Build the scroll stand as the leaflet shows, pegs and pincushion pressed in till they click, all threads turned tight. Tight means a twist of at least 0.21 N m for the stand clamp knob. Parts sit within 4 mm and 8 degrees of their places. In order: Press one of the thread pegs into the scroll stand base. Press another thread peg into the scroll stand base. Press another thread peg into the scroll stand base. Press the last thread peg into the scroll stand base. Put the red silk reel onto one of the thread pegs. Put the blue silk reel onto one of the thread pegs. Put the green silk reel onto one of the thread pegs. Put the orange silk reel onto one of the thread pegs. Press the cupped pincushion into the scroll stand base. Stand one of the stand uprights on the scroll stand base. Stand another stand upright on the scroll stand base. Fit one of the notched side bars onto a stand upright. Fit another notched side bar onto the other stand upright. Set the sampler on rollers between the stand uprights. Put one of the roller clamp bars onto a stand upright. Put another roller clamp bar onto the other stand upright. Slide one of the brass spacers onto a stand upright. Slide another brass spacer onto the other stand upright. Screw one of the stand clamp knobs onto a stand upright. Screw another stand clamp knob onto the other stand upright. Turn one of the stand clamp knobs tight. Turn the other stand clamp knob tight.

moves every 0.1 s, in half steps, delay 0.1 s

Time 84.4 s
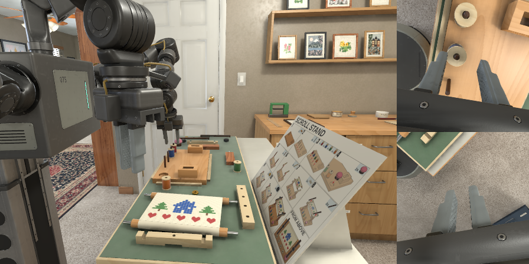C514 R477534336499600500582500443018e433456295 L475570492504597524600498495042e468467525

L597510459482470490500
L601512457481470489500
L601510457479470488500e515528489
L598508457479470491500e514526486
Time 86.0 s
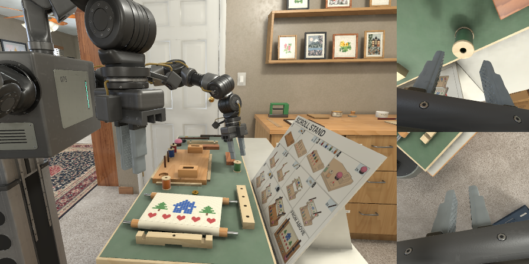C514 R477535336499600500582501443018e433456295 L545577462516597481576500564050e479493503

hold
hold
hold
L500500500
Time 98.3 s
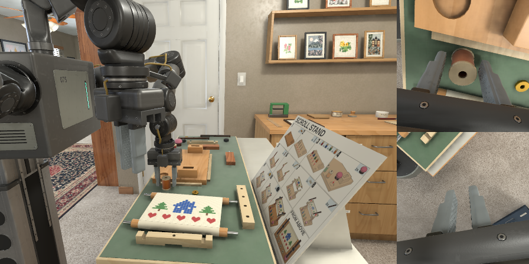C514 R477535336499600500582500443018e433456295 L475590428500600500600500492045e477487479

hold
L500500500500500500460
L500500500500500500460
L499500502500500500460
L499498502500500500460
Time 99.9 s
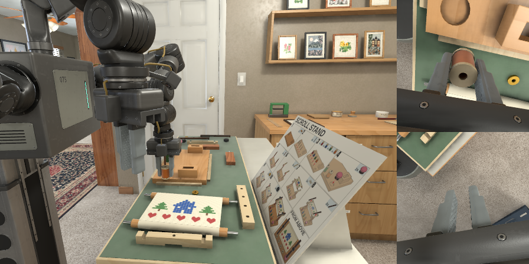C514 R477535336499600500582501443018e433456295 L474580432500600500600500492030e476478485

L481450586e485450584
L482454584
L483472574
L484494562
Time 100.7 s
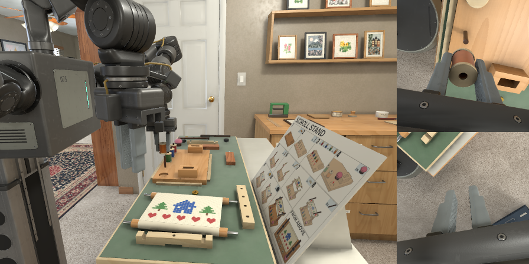C514 R477534337499600500582500443018e433456295 L469569458500600500600500492030e472468511

hold
hold
hold
hold
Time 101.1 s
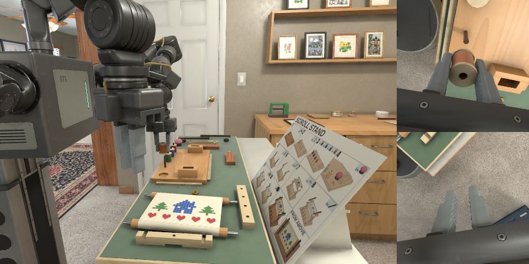C514 R477535336499600500582500443018e433456295 L469569458500600500600500492030e472468511

hold
L500500503
L502502507
L501506511
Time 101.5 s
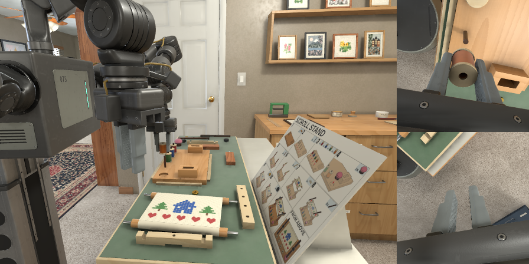C514 R477535336499600500582501443018e433456295 L469569459500600500600500492030e472468511

L501506514501500498500
L500504516
L501504514
L501504511
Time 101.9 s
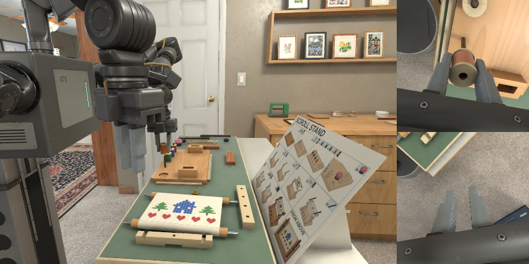C514 R477535336499600500582501443018e433456295 L469570461501600501600499492030e472468513

L501506508
L501510506
L499516502
L500516500
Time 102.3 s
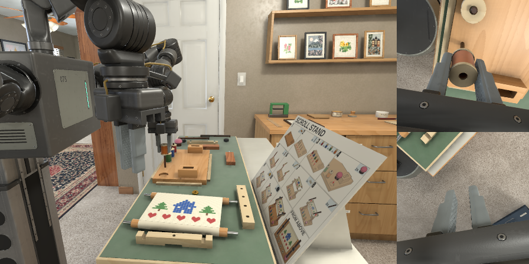C514 R477535336499600500582500443018e433456295 L469572463501600501600499492030e472470515

L500514500
L500508500
hold
hold
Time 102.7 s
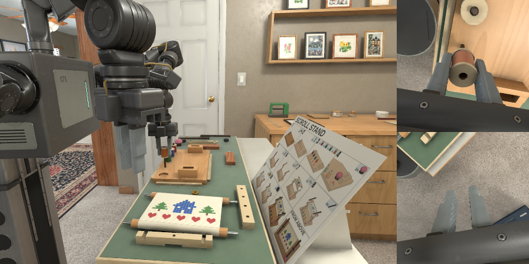C514 R477535336499600500582500443018e433456295 L469574463501600501600500492030e473472514

L500506500
L500514500
L500528500e506518492
L499538502
L499542502
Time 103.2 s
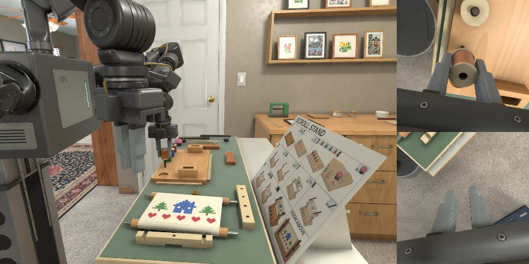C514 R477535336499600500582500443018e433456295 L469577463501600501600500492030e474474513

L500538500
L500528500
L500516500
hold
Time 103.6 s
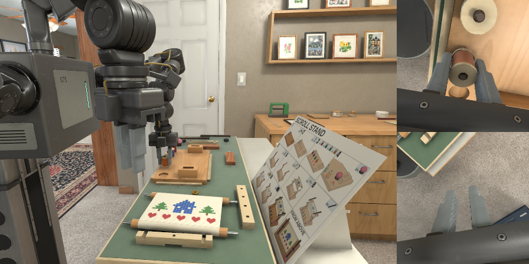C514 R477535336499600500582500443018e433456295 L469585463500600501600500492030e476481512

hold
hold
L500500500500500500512
hold
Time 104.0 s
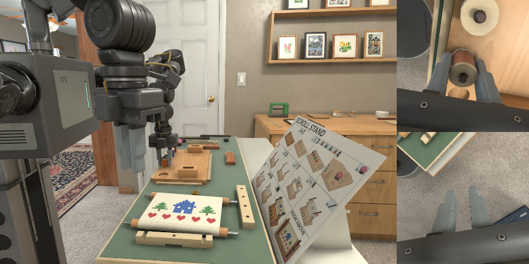C514 R477535336499600500582500443018e433456295 L469586463501600501600499492030e476482512

hold
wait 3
L499488502
L499472502
L500446500
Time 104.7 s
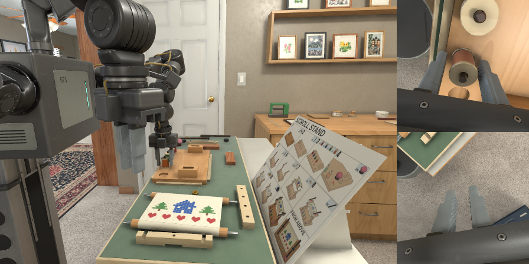C514 R477535336499600500582501443018e433456295 L469585463500600501600500492042e476481512

L499432507
L502440538e472446547
L503462575500500500522e466464578
L505478600e459482602
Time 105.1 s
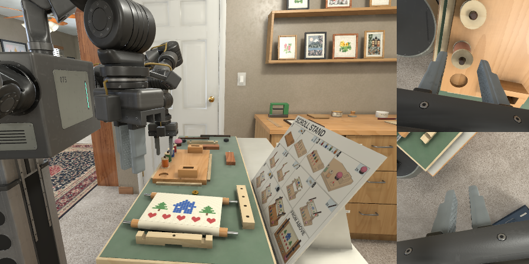C514 R477535336499600500582501443018e433456295 L469573466501600501600499492042e472471517

L507488610e454494608
L507492613e447502610
L506492612e440502606
L504496610e435506600
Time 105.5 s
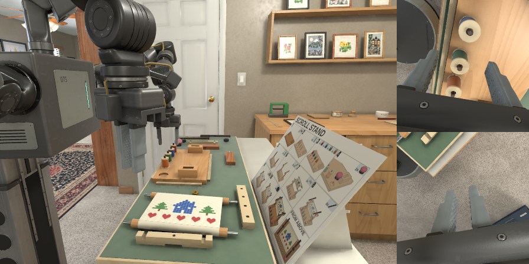C514 R477534337499600500582500443018e433456295 L471570487501600500600499492064e463469539

L507500610e433510593
L507506610
L507510610e433540587
L507516610500500500500
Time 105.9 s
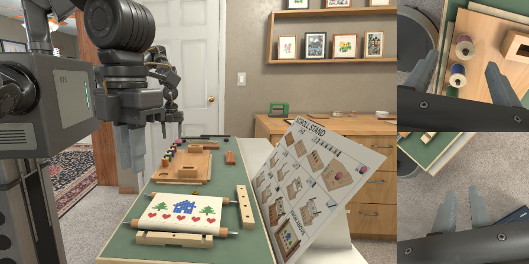C514 R477534336499600500582501443018e433456295 L472570510501600500600499492064e449472559

L504522610
L506524609
L505524606502500501500
L506520596
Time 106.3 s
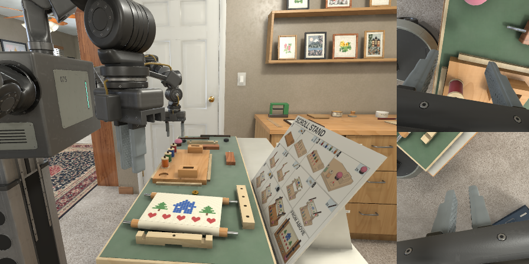C514 R477534336499600500582500443018e433456295 L474574533500600499600499492064e435481574

L505518582e462512523
L504512561
L503506537
L503502515
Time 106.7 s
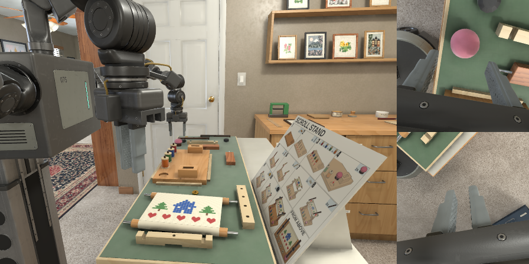C514 R477535336499600500582500443018e433456295 L475578551500600499600500491064e427484579

hold
hold
hold
hold
L500518497
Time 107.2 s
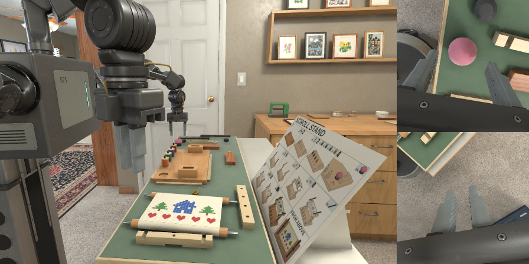C514 R477535336499600500582500443018e433456295 L475578553500600500600500492064e426485580

L500536497
L500548497e507534504
L501548498e507538504
L500542500e506532502
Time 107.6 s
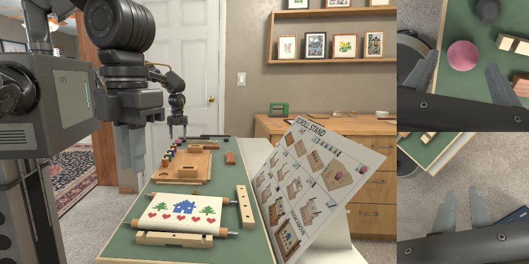C514 R477535336499600500582500443018e433456295 L475584552500600500600500491064e428488580

L500526500e500518503
L498512499e497510503
hold
hold
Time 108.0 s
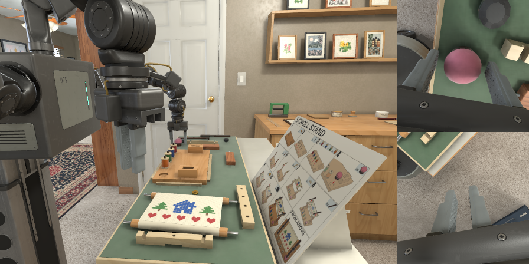C514 R477535336499600500582501443018e433456295 L475590552500600500600500492064e429493580

L500500500500500500460
L500500500500500500460
L500500500500500500460
L500498500500500500460
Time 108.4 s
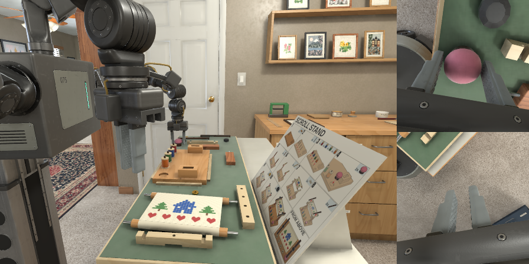C514 R477535336499600500582500443018e433456295 L475590552500600500600500492046e429493580

L500498500500500500490
L500500500500500500490
L500500500500500500490
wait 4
L499476492
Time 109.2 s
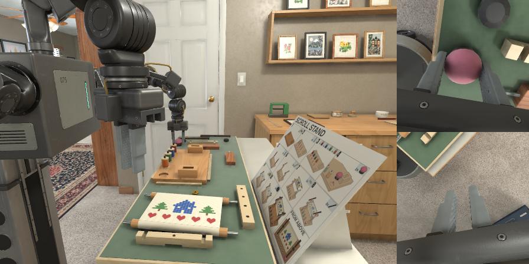C514 R477535336499600500582500443018e433456295 L475590552500600500600500492044e429493580

L498450480
L497436451
L496434424
L496434408
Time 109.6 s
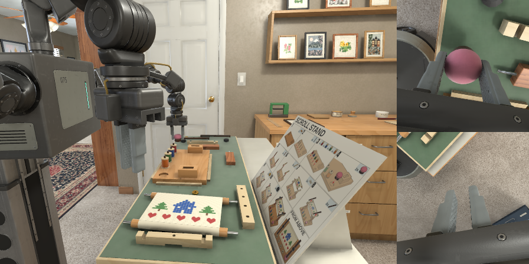C514 R477534337499600500582500443018e433456295 L475580545501600500600499492044e428490580

L499438405e546454463
L497446404e550452456
L497454401e553444445
L495464400e555440434
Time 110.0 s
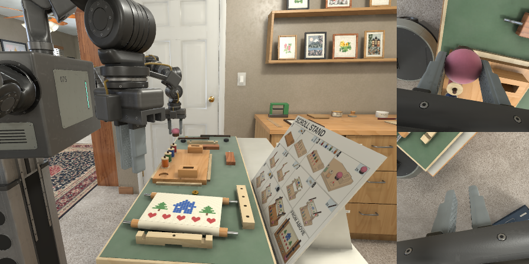C514 R477535336499600500582500443018e433456295 L474568526500600500600500492044e438481572

L496474395500500500500
L496488390
L494498388
L495502387
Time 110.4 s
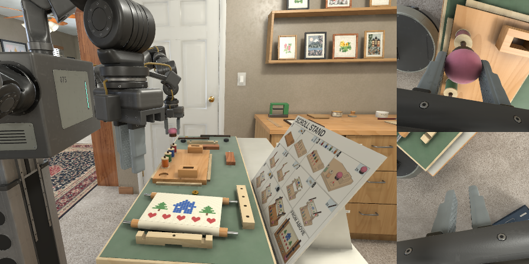C514 R477535336499600500582500443018e433456295 L473564504501600501600500492044e450471557

L495506387e564488405
L497506388e557490397
L495506387e552496395
L494506386e546500392
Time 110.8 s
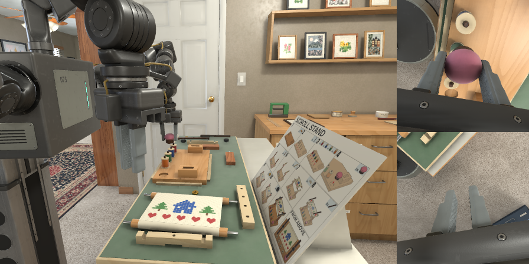C514 R477535336499600500582500443018e433456295 L472565480500600501600500492044e464469537

L494506388e538502391
L496512392e533510392
L497524401e528520398
L498548418
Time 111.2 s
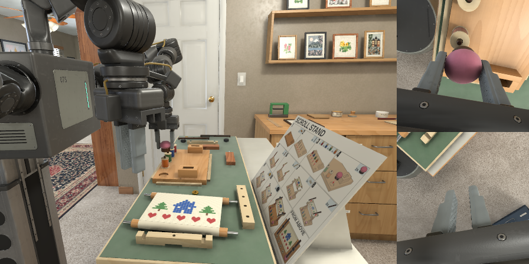C514 R477535336499600500582500443018e433456295 L471567457500600501600500492044e472469514

L497568438
L498562462
L498544480
L498522493
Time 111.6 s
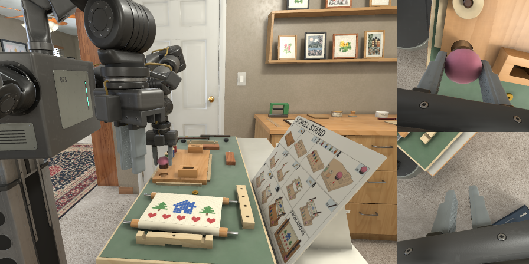C514 R477535336499600500582501443018e433456295 L471579445500600501600500492044e477479498

hold
L500500500
hold
hold
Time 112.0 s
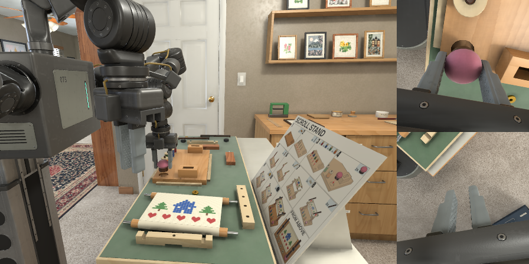C514 R477535336499600500582500443018e433456295 L470581445500600500600500492044e478482497

hold
hold
L497504503
L497508503
L497510503
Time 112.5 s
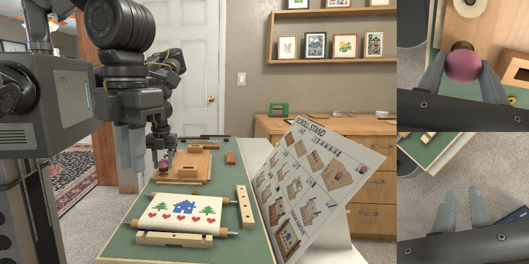C514 R477535336499600500582500443018e433456295 L470582445500600500600500492044e478482497

L499510502
L500514500
L500516500
L500516500
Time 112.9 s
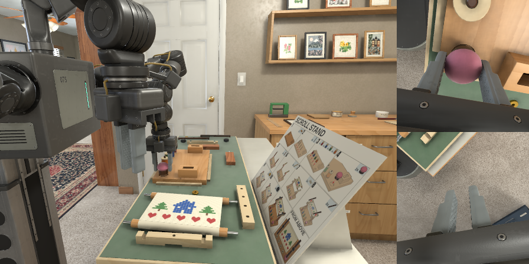C514 R477535336499600500582500443018e433456295 L470584445500600500600500492044e478484497

L500514500
L500508500
hold
L499500502
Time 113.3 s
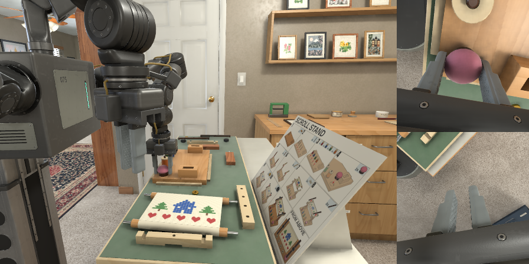C514 R477535336499600500582500443018e433456295 L470586445500600500600500492044e479486497

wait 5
L500500503
hold
hold
hold
L499504502
L499508502
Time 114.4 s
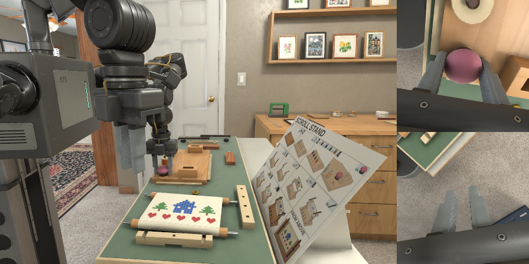C514 R477535336499600500582501443018e433456295 L470587445500600500600500492044e479487497

L500512503
L500518503
L500522503
L499524504
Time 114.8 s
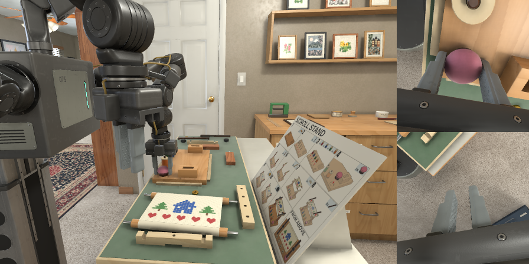C514 R477534336499600500582500443018e433456295 L470587445501600500600499492044e479487497

L499524504
hold
L499524504500500503500
hold
hold
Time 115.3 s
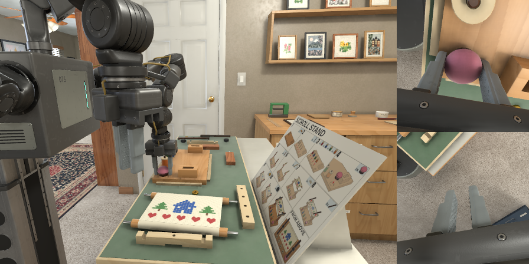C514 R476535336499600500582500443018e433456295 L470587445501600500600499492044e479488497

L499522504
L499516504
L499510504e500500497
L499502504
L499498504
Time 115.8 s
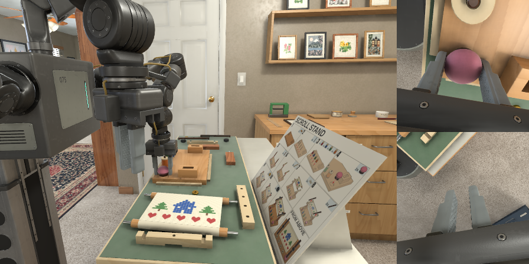C514 R477535336499600500582500443018e433456295 L470587445501600500600499492044e479487497

L499494504
hold
hold
hold
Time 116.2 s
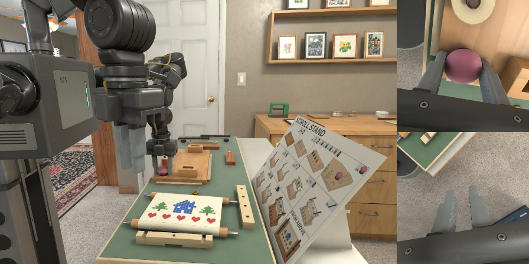C514 R477534336499600500582500443018e433456295 L470587445500600500600500492044e479486497

L500498503
L500500503500500500512
hold
hold
hold
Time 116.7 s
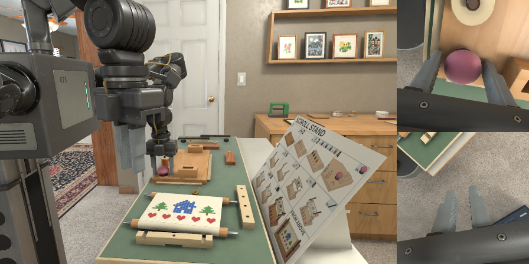C514 R477534336499600500582500443018e433456295 L470587446501600500600499492056e479487497

hold
hold
hold
hold
L500500497
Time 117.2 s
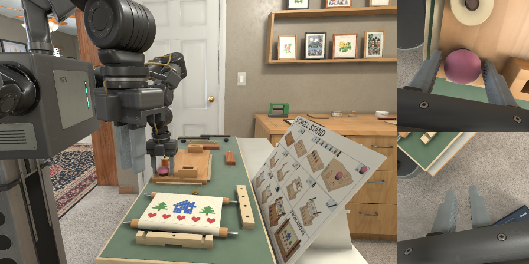C514 R477535336499600500582501443018e433456295 L470587446500600500600500492056e479486497

hold
hold
hold
hold
L499484502
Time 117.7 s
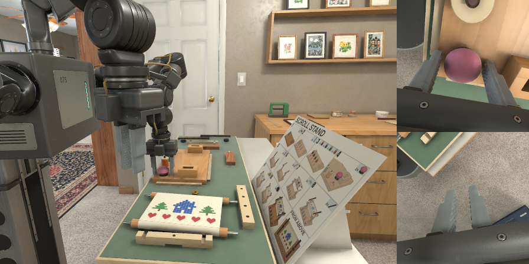C514 R477535336499600500582501443018e433456295 L470587445500600500600500492056e479486497

L500466503
L505442512501504498500
L509428526500512497500
L520428548501524493500
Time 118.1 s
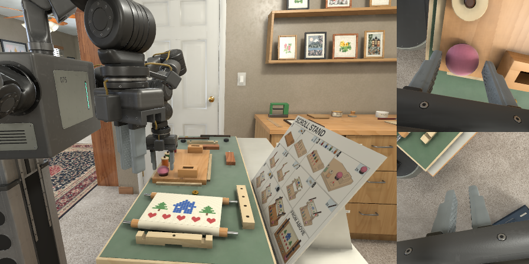C514 R477535336499600500582501443018e433456295 L471578447501600500599499489056e476478501

L527440567501532490500
L531454578502536488500e472452578
L533468579502536488497e472466578
L532484577503538487500e474484578
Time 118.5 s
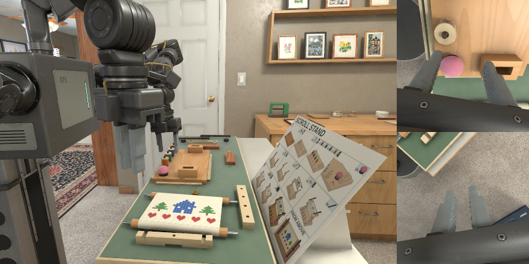C514 R477535336499600500582501443018e433456295 L476568458507600499595493470056e472470513

L532496577503538487500e476498576
L532504577505536488500
L532506577506536487500
L533510579507536485500
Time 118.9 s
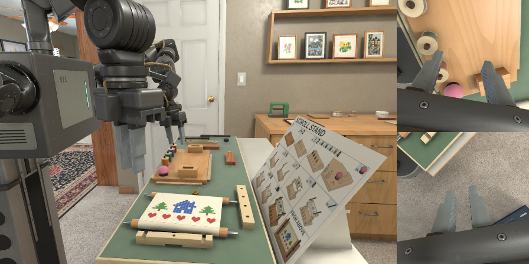C514 R477534336499600500582501443018e433456295 L483566474516599498583486446053e467468529

L531508578509536486500
L531508578507536488500
L531508578509536486500
L531510578509536486500e456518568
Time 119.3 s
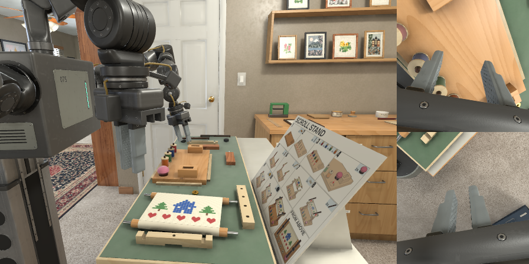C514 R477535336499600500582501443018e433456295 L490567491525597497564482425053e461472545

L532508577512536486500
L532506577512534486500
L531508575512534486500
L531510578512534486500
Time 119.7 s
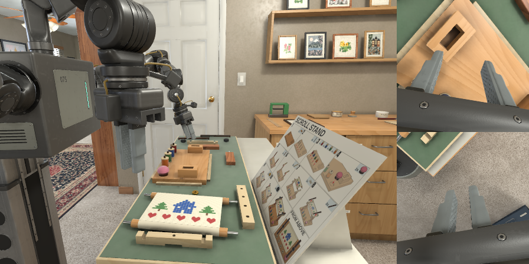C514 R477535336499600500582501443018e433456295 L496569507533594497541483411053e451477559

L531512578514536486500
L531518578514534486500
L532526577514534486500e449548549
L532536574514532486500e454554542
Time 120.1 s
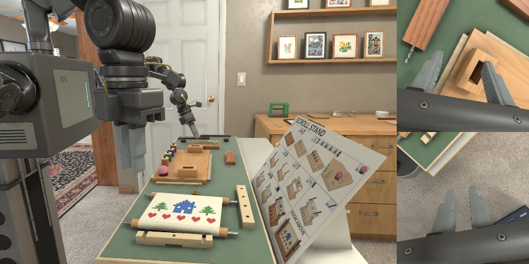C514 R477534336499600500582500443018e433456295 L503572523541591496516488402053e441484570

L530540570514530486500
L522534555512524489500
L513524537509516492500
L507510516
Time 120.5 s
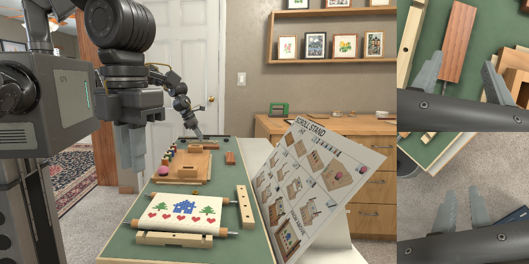C514 R477534337499600500582500443018e433456295 L509580537548588495495498400053e433493578

L502502504501502498500
hold
hold
hold
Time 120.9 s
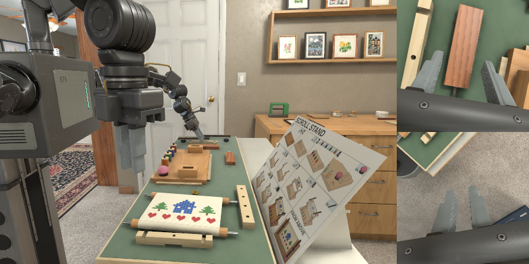C514 R477535336499600500582501443018e433456295 L510581539550587495491500400053e432494578

L501514498
L503530497
L501544498
L500544500
